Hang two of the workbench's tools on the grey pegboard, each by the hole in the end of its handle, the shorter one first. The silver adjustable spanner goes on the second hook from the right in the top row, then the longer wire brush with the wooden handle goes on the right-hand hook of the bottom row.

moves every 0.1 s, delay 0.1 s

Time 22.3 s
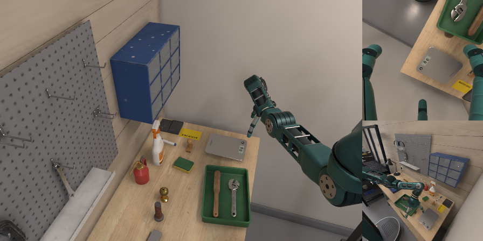C540 R593723502500600500404500530148t500416653i573542653m427542653e589667442

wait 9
R499501500500501500500
R497505502502505502500t500506500i495497500m505497500
R494510504505509504500t500512500i490494500m510494500
R491515506507514505500t500511500i490494500m510494500
R489518507508517505500t500509500i491495500m509495500
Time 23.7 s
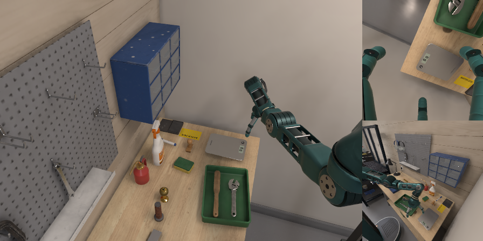C540 R591726503496600505408495538134t500425653i565538653m435538653e589667442

R487519508509520506500t500506500i491495500m509495500
R486521507509522507500t500505500i491495500m509495500
R485521506509524507500t500505500i491495500m509495500
R485520505508525506500t500507500i491495500m509495500
R485518503506525506500t500508500i491495500m509495500
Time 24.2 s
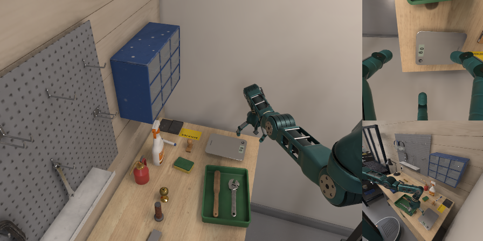C540 R583737507491597524432477569107t500435653i552530653m448530653e589670442

R485515501505525506500t500508500i490494500m510494500
R486513498504526506500t500508499i490494499m510494499
R486512496503526505500t500508500i490494495m510494495
R486511495502526504500t500508500i490494490m510494490
R486510494501526504500t500509500i489494485m511494485
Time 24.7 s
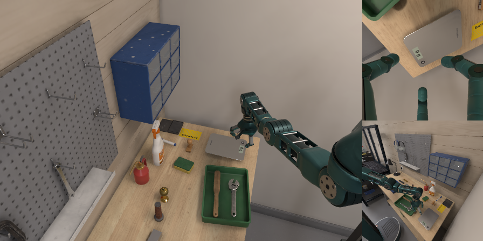C540 R575745507497594535474466590075t500447653i537521650m463521650e587675440

R487509492500527504500t500512494i491495488m509495488
R487508491499527504500t500512490i497498493m503498493
R488507489499526504500t500511487i498499498m502499498
R489506489499526504500t500510492i497498499m503498499
R490506486498526504500t500509500i490494496m510494496
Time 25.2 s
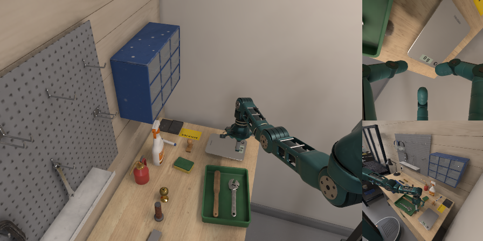C540 R568749502508594533523466591048t500465641i527516636m473516636e585681436

R490505485497526505500t500499500i499500500m501500500
R490506482497526505500t500499496
R491506480496526504500t500500495i505503502m495503502
R492506476496526504500t500501498
R494505473496526505500t500501499
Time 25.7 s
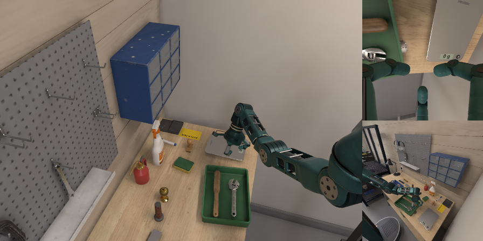C540 R563752492514597522566475571043t500469637i525515636m475515636e585693430

R496507467495526505500
R498509463494526505500
R500512458495526505500
R502514455495526505500
R503519454496525506500
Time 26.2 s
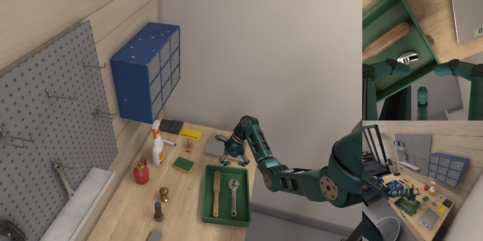C540 R562757472512599507594487532044t500469636i526515636m474515636e589711415

R503522456497524506500
R503524461498521506500
R503524469499517505500
R503523478500513504500
R502520486500510503500
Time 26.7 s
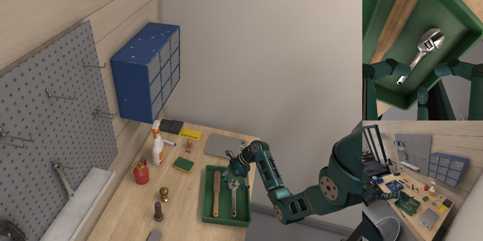C540 R563769452502600500600498495044t500469636i526515636m474515636e597726391

R501512493500506501500
hold
hold
R500510501
R501519501
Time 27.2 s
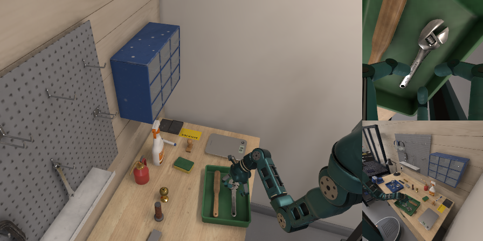C540 R564774449500600500599500487044t500469636i526515636m474515636e598728384

R501525501
R500526501
R500524500
R500520500
R500516500
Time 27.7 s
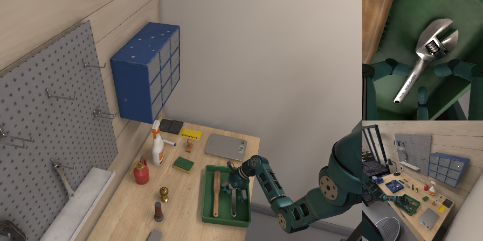C540 R564787450500600500599500487044t500469636i526515636m474515636e599729384

R500511500
R500506500
hold
hold
Rt500503500i498499500m502499500
Rt500505500i496498500m504498500
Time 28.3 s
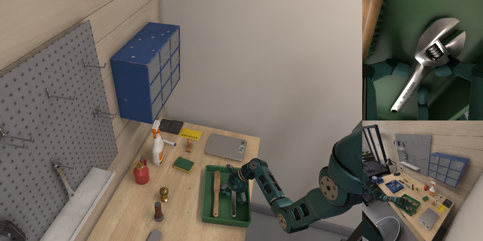C540 R564791450500600500599500487044t500470636i526515636m474515636e599728384

Rt500505500
Rt500504501i496498501m504498501
Rt500498501i496498501m504498501
Ri496498500m504498500
Ri495497500m504497500
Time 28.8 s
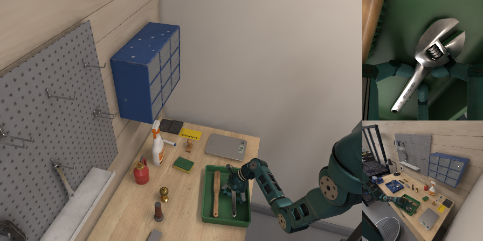C540 R564791450500600500599500487033t500473637i521512637m479512637e599728384

Rt500499500i495497500m504497500
Rm504498500
Ri495497500m504498500
Rm504498500
Ri495497500m504498500
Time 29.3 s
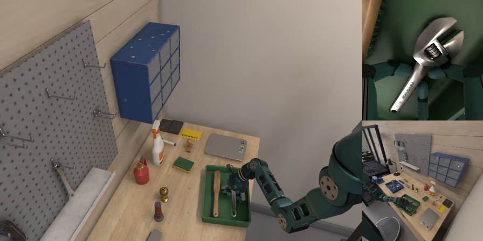C540 R564791450500600500599500487026t500472636i516509637m485509636e599729384

Ri495497500m504498500
Rm504497500
Rt500496501i495497500m504497500
Ri495497500m505497500
Ri495497499
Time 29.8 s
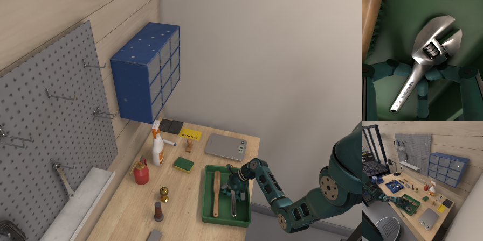C540 R564790450500600500599500487020t500470637i512507637m490506637e599729384

Rt500498501i495497499m505497499
Ri495497499
Ri495497500
Rt500502501i496498497m504498497
Rt500509497i489494490m511493490
Rt500515493i483490482m517490482
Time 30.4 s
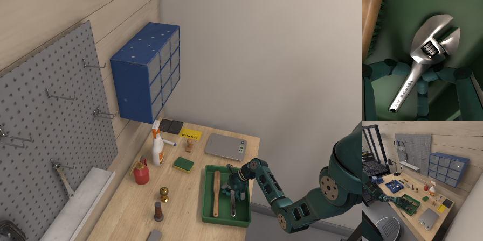C540 R564790450500600500599500487015t500468637i507504637m494504637e599729384

Rt500515493i482490482m518490482
Rt500514493
hold
hold
R501495500
R501488500
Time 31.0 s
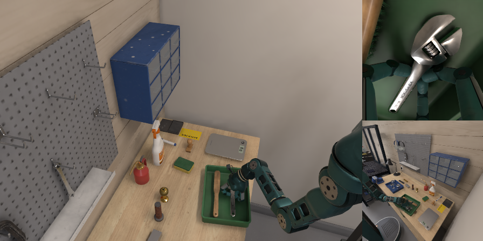C540 R564791450500600500599500487012t500471636i507504636m495503635e599729384

R500481501
R499477500t500512494i484491485m516491485
R499473500t500513493i483490484m517490484
R500471500i482490483m518490483
R500471500
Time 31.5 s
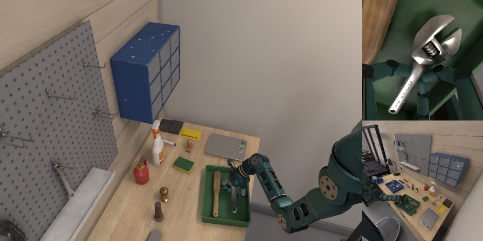C540 R564781450500600500599500488012t500471636i507504636m495503635e599729384

R500475500
R500485500
hold
hold
hold
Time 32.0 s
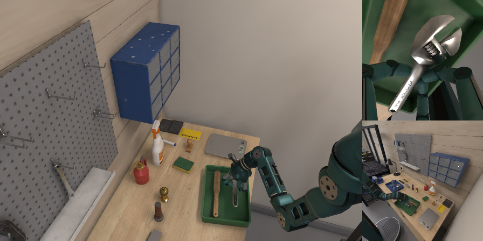C540 R564771450501600500599499487012t500471636i507504636m495503635e598728385

R494494499504495497500
R488488498508490494500
R484483497510487491500
R482481496512485490500
R480479496514483489500
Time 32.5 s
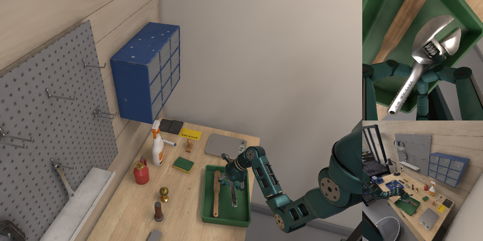C540 R559766449510599513599490502012t500471636i507504636m495503636e596728384

R478478495515482488500
R478476495515482487500
R478476495515482487500
R477476494515482488500
R477476493515482488500
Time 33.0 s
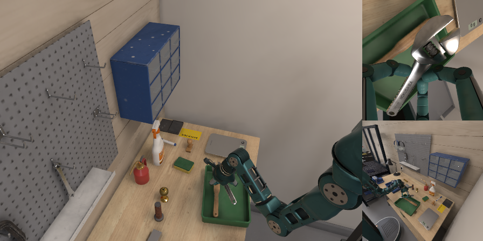C540 R548754448522587545589463528012t500471636i507504636m495503636e589728382

R478475493515482487500
R478475493515482487500
R478475493515482488500
R479475493515482488500
R479475492515482487500
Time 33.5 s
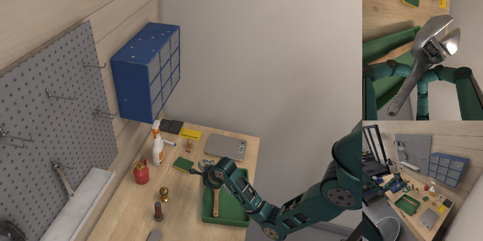C540 R535740445519564574565435539012t500471636i507504636m495503636e582727377

R479474492515482486500
R478474492515482486500
R478474492514482486500
R479474491514482486500
R479473491514482486500
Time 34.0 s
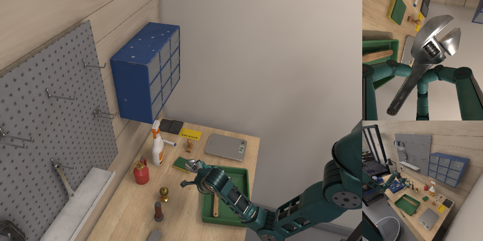C540 R523725441503538593532412535012t500471636i507504636m495503635e577726373

R478472491514483486500
R478471491514483485500
R478471490514483484500
R478470490514483484500
R478469489514483484500
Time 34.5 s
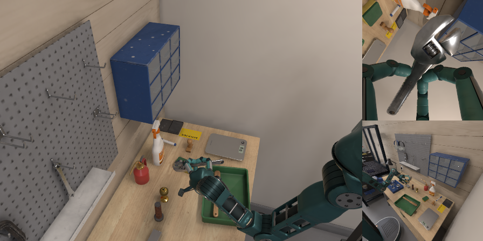C540 R511709436479515597497401514012t500471636i507504636m495503635e572725370

R478469489513483483500
R479468489513484483500
R479468489513484482500
R478468489512485481500
R477468488512485481500
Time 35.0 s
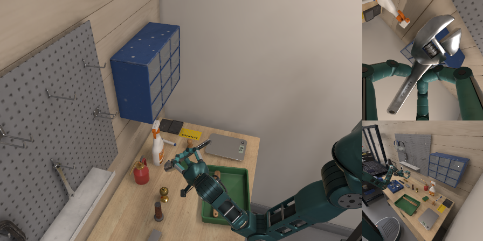C540 R498692430453503588465408484012t500471636i507504636m495503635e566722368

R478467487511485481500
R478466487511485481500
R478465487511485480500
R479466486511485480500
R479465486510485479500
